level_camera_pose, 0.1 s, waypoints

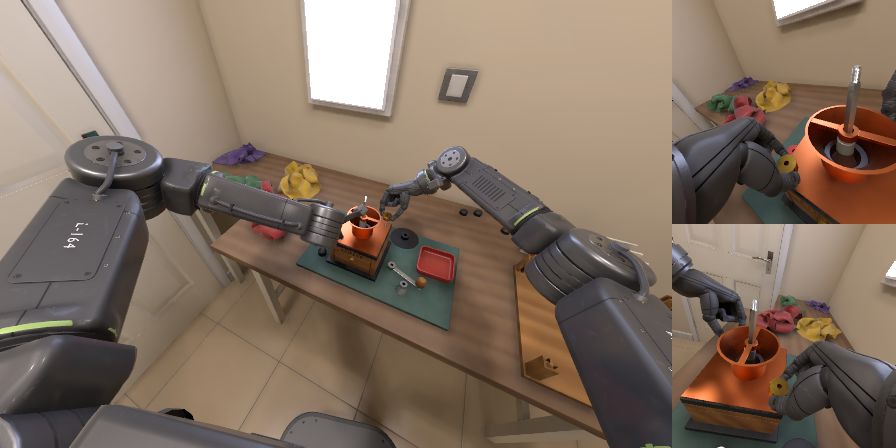R 145 421 458, -29 90 -33, -75 0 66, 9, tips 12 25 104, 12 56 106, 5 37 53, -9 36 47, -18 35 42. L 3 439 409, 38 90 22, 51 -1 -86, 10, tips 13 -24 104, 13 -56 105, 5 -37 54, -8 -34 49, -18 -34 44. Base. Camera 573, 0 71 71, 100 0 0
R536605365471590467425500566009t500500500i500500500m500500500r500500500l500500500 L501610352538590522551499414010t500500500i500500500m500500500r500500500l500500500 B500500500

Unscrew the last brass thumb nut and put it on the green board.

R536605364471590468426500567000t502515495i502485495m500499502l501499501 L501609352533590527564500423000t501488497i502512497m500499499r499499499l500499499
